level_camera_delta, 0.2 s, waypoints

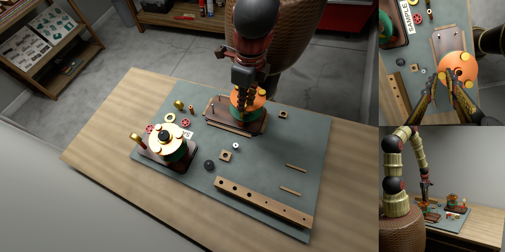R 84 485 346, 0 100 0, 58 0 81, 22. Base. Camera 668, -16 85 50, 98 19 0

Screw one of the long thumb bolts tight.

R500500501499555500492 B500500500
